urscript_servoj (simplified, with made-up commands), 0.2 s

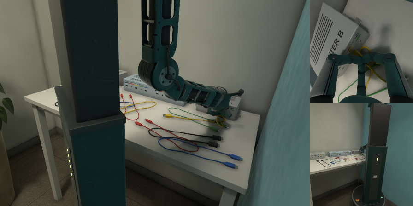R joints -2 -6 77 97 -25 69, 490 85 37, 55 19 -81, -68 -46 -57, 0, tips 0 -5 134, 9 5 138, -9 5 138. Torso joints 811. Base. Camera -201 -443 454, 48 77 -43, 86 -51 5
servoj([-0.0314, -0.1063, 1.3434, 1.6868, -0.4307, 1.2010])
rq_move(255)
set_thumb([0.000, -0.005, 0.134])
set_index([0.009, 0.005, 0.138])
set_middle([-0.009, 0.005, 0.138])
set_torso([0.811])
set_base([0.000, 0.000, 0.0000])

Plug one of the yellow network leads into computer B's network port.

servoj([-0.0312, -0.1106, 1.3431, 1.7019, -0.4233, 1.1876])
rq_move(238)
set_thumb([0.000, 0.007, 0.125])
set_index([-0.014, -0.008, 0.116])
set_middle([0.014, -0.008, 0.115])
set_base([0.000, 0.000, -0.0006])
